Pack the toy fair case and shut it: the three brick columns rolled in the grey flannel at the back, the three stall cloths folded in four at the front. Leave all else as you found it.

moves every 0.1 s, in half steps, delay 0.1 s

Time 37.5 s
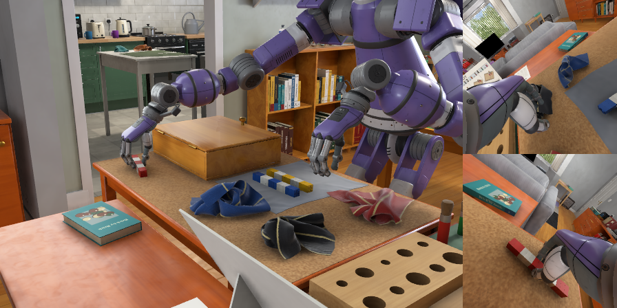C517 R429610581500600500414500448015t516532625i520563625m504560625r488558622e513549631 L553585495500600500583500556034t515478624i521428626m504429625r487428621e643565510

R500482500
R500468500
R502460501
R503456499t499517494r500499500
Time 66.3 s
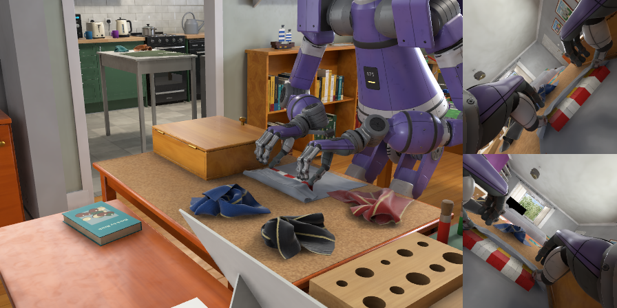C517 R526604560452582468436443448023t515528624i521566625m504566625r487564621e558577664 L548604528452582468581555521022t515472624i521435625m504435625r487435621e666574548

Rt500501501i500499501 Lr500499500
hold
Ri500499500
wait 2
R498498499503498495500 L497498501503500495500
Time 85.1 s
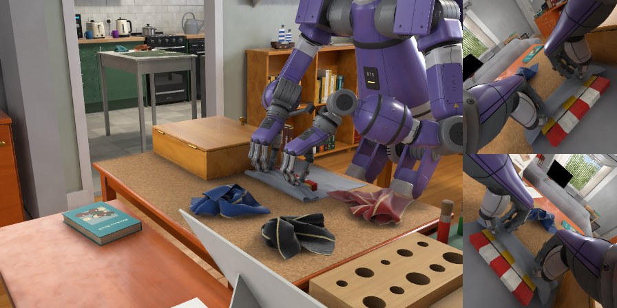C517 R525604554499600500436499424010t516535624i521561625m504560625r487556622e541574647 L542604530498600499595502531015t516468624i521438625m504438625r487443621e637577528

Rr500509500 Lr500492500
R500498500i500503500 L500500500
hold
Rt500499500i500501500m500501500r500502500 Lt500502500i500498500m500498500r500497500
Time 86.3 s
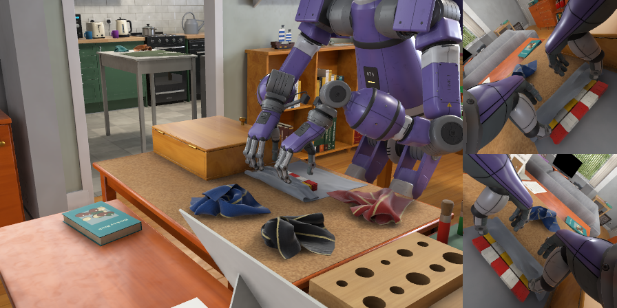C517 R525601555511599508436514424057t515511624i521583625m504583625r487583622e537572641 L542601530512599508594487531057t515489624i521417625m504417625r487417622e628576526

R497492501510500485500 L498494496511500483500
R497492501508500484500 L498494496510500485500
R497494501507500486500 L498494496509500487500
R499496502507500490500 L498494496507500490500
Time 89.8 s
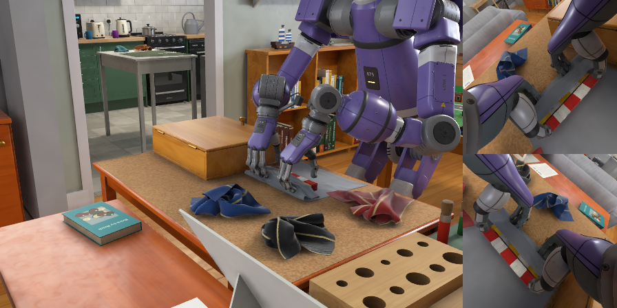C517 R528606557525595518440530426057t515511624i521583625m504583625r487583622e537572639 L545606532526595517591470528057t515489624i521417625m504417625r487417622e626576526

R502492501 L503492502
R503492502 L503492502
R505492503 L503492502
R505492503 L505492503
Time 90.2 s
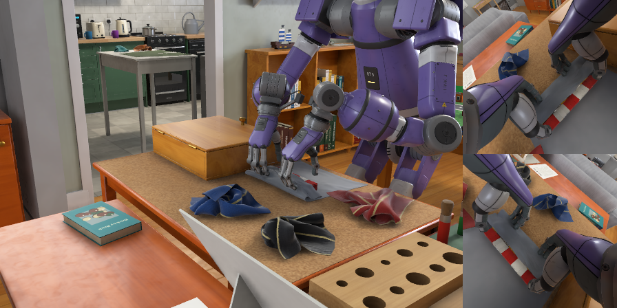C517 R529604558525595518440530426057t515511624i521583625m504583625r487583622e536572639 L546604532525595518591471528057t515489624i521417625m504417625r487417622e626576526

R505494503 L505494503
R505496503 L505496503
R507498504 L507498504
R507500504 L507498504
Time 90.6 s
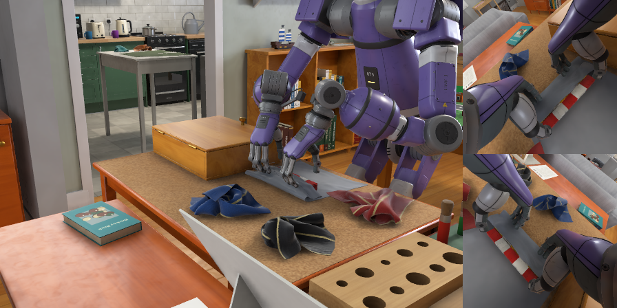C517 R530603558525595518440530426057t515511624i521583625m504583625r487583622e537572640 L547603533525595518591471529057t515489624i521417625m504417625r487417622e627576526

R508500506 L508500506
R508500506 L508500506
R507500504 L508500506
R507500504 L507500504
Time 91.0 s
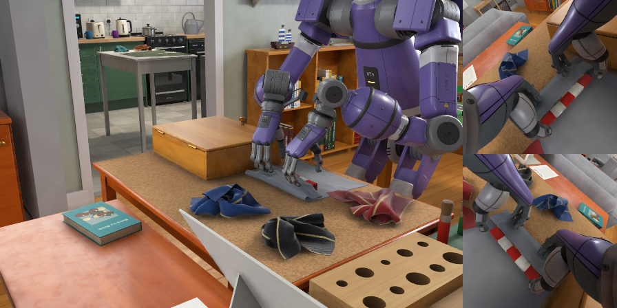C517 R531603560525595518440530426057t515511624i521583625m504583625r487583622e537573641 L548603534525595518591471529057t515489624i521417625m504417625r487417622e628576526

hold
R502500501499500502500
hold
hold
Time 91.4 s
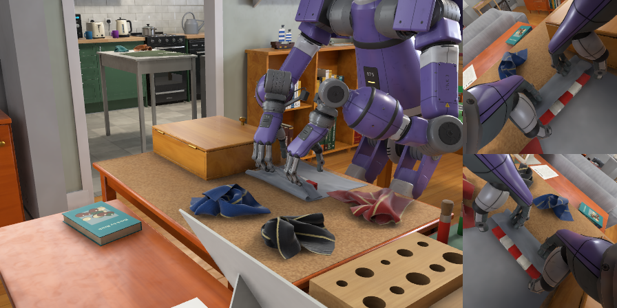C517 R532603560525595518440529426057t515511624i521583625m504583625r487583622e538573642 L549603534525595518591471529057t515489624i521417625m504417625r487417622e629576526

R498496499 L497494501
R497490498 L496490499
R495488497 L494488498
R495488497 L495490497
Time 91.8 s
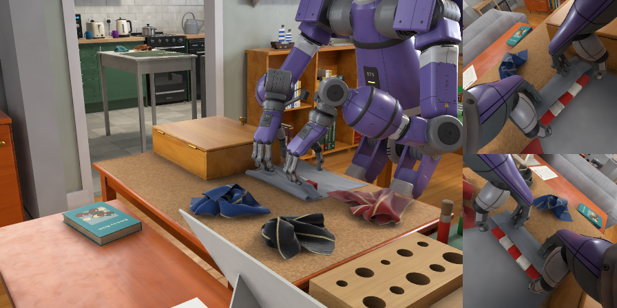C517 R532602560525595518440529426057t515511624i521583625m504583625r487583622e537572641 L549601534525595518591471528057t515489624i521417625m504417625r487417622e628576526

R495488497 L497490498
R495488497 L497490498
hold
L498498499
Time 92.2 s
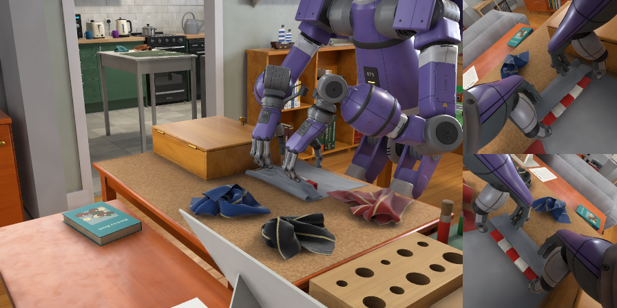C517 R530599559525595518440529426057t515511624i521583625m504583625r487583622e536572640 L548599534525595518591471528057t515489624i521417625m504417625r487417622e626576525

hold
hold
R498500499499500502500t500507500i500494500m500494500r500494500 L498500499499500502500t500493500i500506500m500505500r500506500
R499502497497500505500t500512500i500488500m500489500r500489500 L498500499497500505500t500488500i500511500m500511500r500511500
R499502497494502508500t500513500i500488500m500488500r500488500 L496502499493500507500t500487500i500512500m500512500r500512500
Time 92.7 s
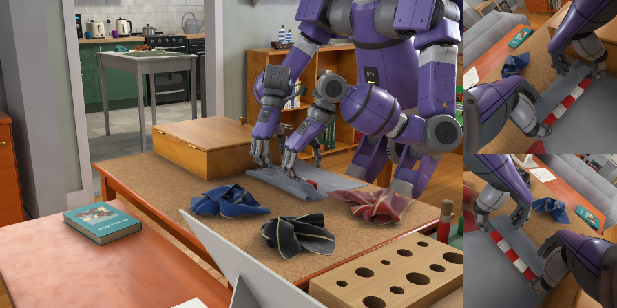C517 R530599559523596517440528425047t515516624i521578625m504578625r487578622e536572640 L547599533524596517592472529047t515484624i521422625m504422625r487422622e627576525

R499502497493502510500t500511500i500488500m500488500r500488500 L496504499491500511500t500489500i500512500m500512500r500512500
R498504496492502512500t500509500i500489500m500488500r500488500 L494504498492500512500t500491500i500512500m500512500r500512500
R498504496491500511500t500509500i500489500m500488500r500487500 L494504498492500512500t500492500i500512500m500512500r500512500
R498504496492500512500t500510500i500490500m500492500r500494500 L494504498492498512500t500491500m500511500r500506500
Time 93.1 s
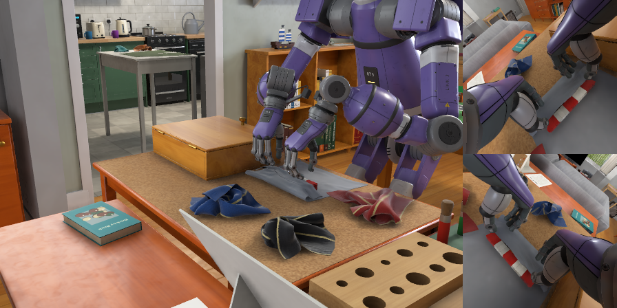C517 R530600558516598511437519425020t515528624i521563625m504563626r487563622e538573642 L546600533516598511593481530019t515471624i521437626m504437625r487437622e630576526

R496504495491502513500t500509500i500495500m500494500r500494500 L494504498491498513500t500491500i500506500m500505500r500506500
R498506496491502513500t500503500i500496500 L496504499492500512500t500501500i500502500m500501500
R498506496492500512500t500499500i500499500m500499500 L494504498492500512500t501495498i500506498m500502499
R498504496492500512500t501505498i500495499m500497499 L494504498492500512500t500498500i500502500m500501500
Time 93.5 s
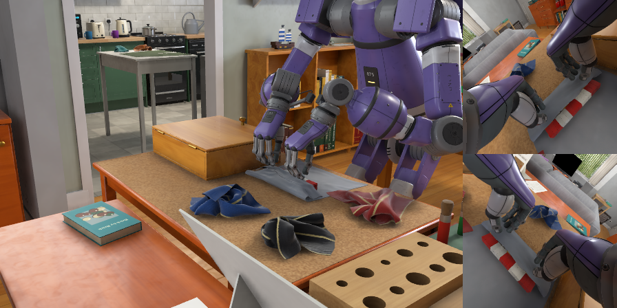C517 R529601557508600505435509424007t515535624i521557625m504557626r487557622e539574645 L544601532508600505594491532009t515466624i521443625m504442625r487443622e633577527

R498504496492502512500t500502500i500499500m500499500 L494506498491498513500t500495499i500503499m500501499
R498504496492502512500t500504499i500497499m500498499 L494506498491498513500t501491498i500504499m500502499
R499504494491500511500t501509497i499495498m500497498 L494506498492500512500t500501501i500499500m500500501
R498502496493500510500t500500501i500502500m500501500 L494502498494500508500t500501500i501500500m500500501
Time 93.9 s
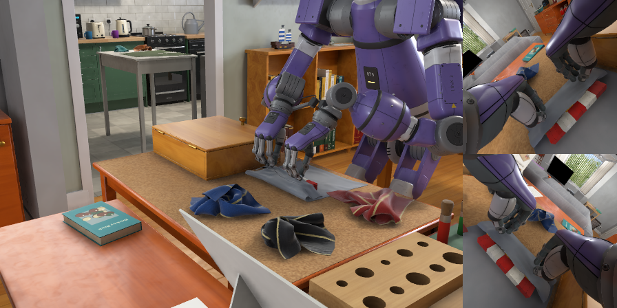C517 R528602555499600499434499425000t515540623i521553624m504555625r487557622e541574647 L543602532499600499595501533000t516459623i521447624m504444624r487443622e637577529

R499502497496500507500i500503501 L496502499496500507500t500495499i500503499m500502500
R499500497498500503500 Lt500501501i500498501m500500499
R500502500499500502500 Lm500499500
Rt500499500 Li500497501
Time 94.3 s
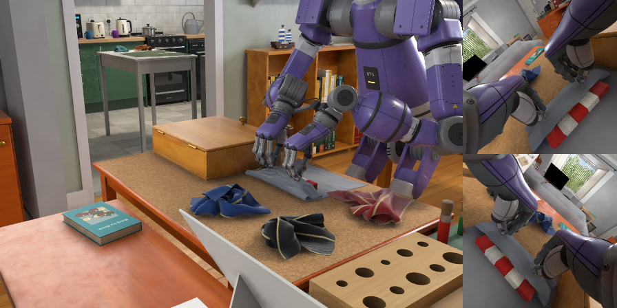C517 R528602555496600497434495425004t515538625i521556625m504557625r487557622e542575648 L542602532496600498594505532001t515461624i521445625m504444625r487443622e638577530

hold
hold
R500504500 L500504500
R500508500 L498510499
R500512500 L498514499
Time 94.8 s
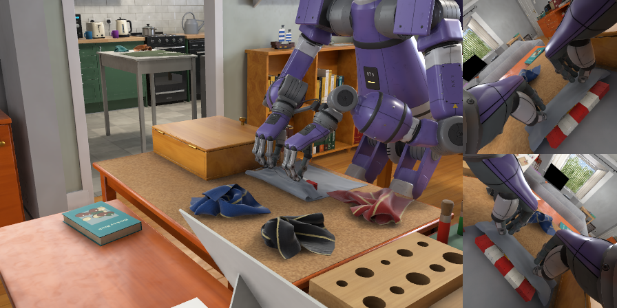C517 R528603555496600497434495425004t515537625i521556625m504557625r487557622e542575648 L542603531496600498594504532004t515462624i521444625m504443625r487443622e638577530

R500512500 L498512499
R500512500 L498512499499500502500
R500510500 L500510500
R500506500 L500508500
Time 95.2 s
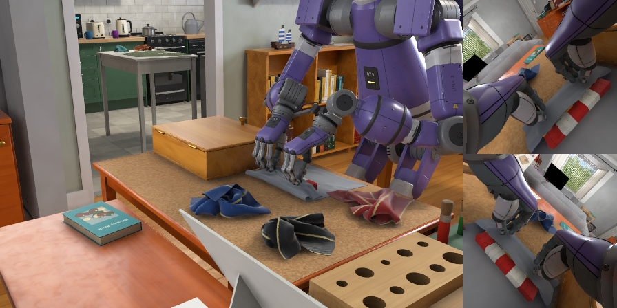C517 R528606555496600497434495425004t515537625i521556625m504557625r487557622e543575649 L542606531496600497594505532004t515462624i521444625m504443625r487443622e639578530

R500502500
Lt500501500
hold
hold
hold
R500502500
R500504500 Lt500501500
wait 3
Lt500502501
L500504500
hold
hold
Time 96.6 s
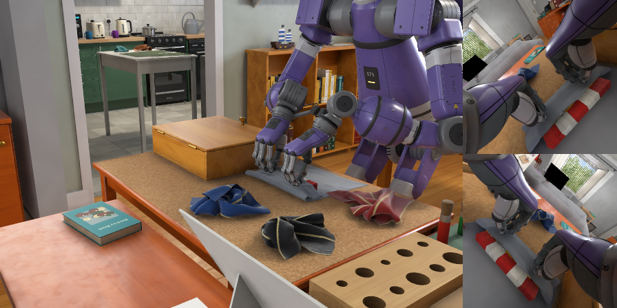C517 R528606555496600497434495425004t515538624i521556625m504557625r487557622e543575649 L542606531495600497594505532004t515462624i521444625m504443625r487443622e639578530

Rt500495500i500504500m500504500r500504500 Lt500506500i500496500m500496500r500496500
R501504503t500488499i500509500m500509500r500509500 L503502499t500513500i500490500m500491500r500491500
R502504504t501480499i500515500m500514500r501509499 L506502502t500521500i500485500m500486500r500488500
R504502505t501475499i500515500m500515500r501512500 L509502501t500525499i500485500m500485500r500485500
R506502506t500477499r500511500 L509504501t499522499
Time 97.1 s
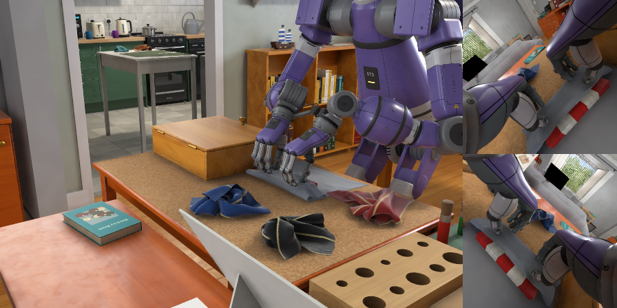C517 R528606556496600497434495425031t517523623i521570625m504570625r488567621e543575650 L542606532495600497594505532033t516478624i521430625m504430625r487431622e640578530

R506504506t498482499i500505500 L507504500t498517499
R504502505t498487499 L506502502
R504500505t499510501i500494499m500496499r500496500 L506502502t498505500
R504502505t499501502i500501500m500501500r500497500 L506502502t498500500
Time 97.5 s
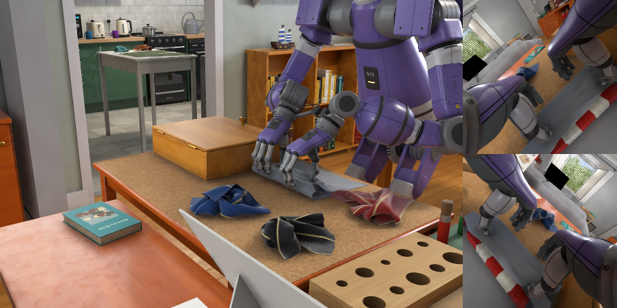C517 R529606557496600497434495425052t515507622i521574625m504574625r487574622e544575651 L544606532496600497594505533053t515493623i521425625m504425625r487425622e641578531

R505504503t500505502m500501500r500501500 L506502502t499497501
R505504503t500505501 L508502503t500495501
R504504505t501509499i500493499m500496499r500499500 L508500503t501492501
R504504505t502525495i500482496m500490498r500493500 L506502502t501492501
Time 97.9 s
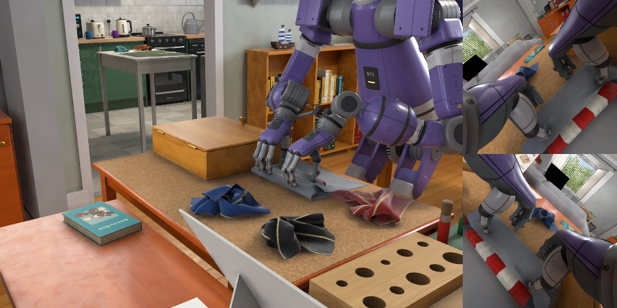C517 R530607558496600497434495425044t515516624i521574625m504575625r487574622e545575652 L545606532496600497594505532048t514488624i521425625m504425625r487425622e643577531

R504504505t503536490i499474494m500485497r500491500 L506502502t501493500
R504506505t502526493i499481495m500489498r500492500 L504502501t500496500
R502508504t500513498i500485497m500495500r500493500 L502502501t500497500
Rt499507499i500485497r500493500
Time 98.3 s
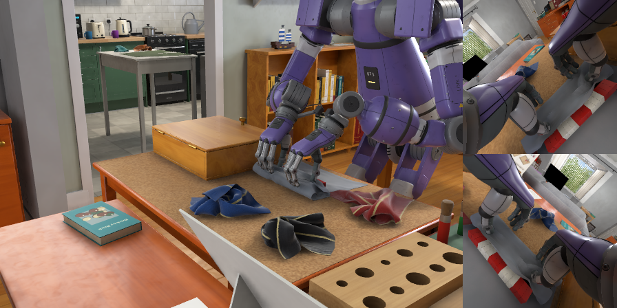C517 R531607558496600497434495425023t517528623i520570625m504561622r487564622e545575653 L546606533496600497594505533043t515483624i521425625m504425625r487425622e644577531

Rt499503500i500486498m500500502r500494500 Lt500497500
R501508503t498501500i500488498r500495500
Rt498500500i500489498
Rt498500500i500490498r500497500
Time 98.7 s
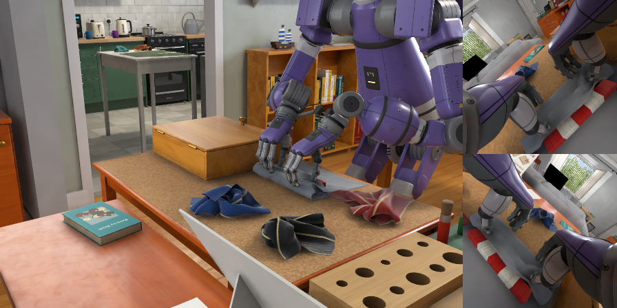C517 R531606558496600497434494425024t517525624i521568626m504561624r487558622e545575652 L546606533496600497594505533042t515482624i521425625m504425625r487425622e644577531

Rt498499501i500491499 L498502499
hold
Rm500500501
Rm500499501r500499500
